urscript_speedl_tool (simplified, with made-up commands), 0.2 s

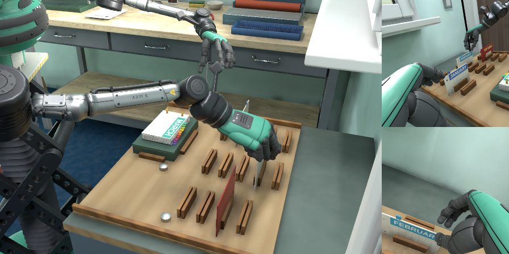R 150 466 664, 28 93 25, 90 -17 -39, 14, tips 15 32 125, 23 61 125, 6 62 125, -10 40 66, -22 39 59. L 64 443 1108, -11 78 -62, -59 45 67, 96, tips 15 12 123, 21 -106 124, 4 -106 125, -13 -107 122, -28 -104 102. Base. Camera 580, 0 52 86, 100 0 0

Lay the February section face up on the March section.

right: speedl(in_tool([0.000, -0.004, 0.005, 0.00, 0.00, 0.00]), a=5)
right: rq_move(217)
right: set_thumb([0.000, 0.000, 0.000])
right: set_index([0.000, 0.000, 0.000])
right: set_middle([0.000, 0.000, 0.000])
right: set_ring([0.000, 0.000, 0.000])
right: set_little([0.000, 0.000, 0.000])
left: speedl(in_tool([0.000, 0.000, 0.000, 0.00, 0.00, 0.00]), a=5)
left: rq_move(0)
left: set_thumb([0.000, 0.000, 0.000])
left: set_index([0.000, 0.000, 0.000])
left: set_middle([0.000, 0.000, 0.000])
left: set_ring([0.000, 0.000, 0.000])
left: set_little([0.000, 0.000, 0.000])
set_base([0.000, 0.000, 0.00])
